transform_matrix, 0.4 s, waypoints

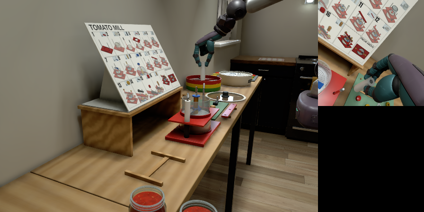R 525 65 261, 1 0 -100, 100 -1 1, 10, tips 14 34 125, 25 59 127, 7 60 125, -10 42 56, -22 42 51. Base. Camera 195 1102 395, 44 -85 -29, -89 -46 0
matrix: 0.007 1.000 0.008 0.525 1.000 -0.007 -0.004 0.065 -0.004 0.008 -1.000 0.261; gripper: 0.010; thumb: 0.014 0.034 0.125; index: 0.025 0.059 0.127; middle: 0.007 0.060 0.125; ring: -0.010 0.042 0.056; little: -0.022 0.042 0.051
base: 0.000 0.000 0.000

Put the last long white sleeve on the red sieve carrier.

matrix: -0.012 1.000 -0.003 0.507 1.000 0.012 -0.002 0.097 -0.002 -0.003 -1.000 0.269; gripper: 0.000; thumb: 0.017 0.048 0.121; index: 0.022 0.049 0.122; middle: 0.006 0.055 0.123; ring: -0.011 0.044 0.055; little: -0.021 0.041 0.051
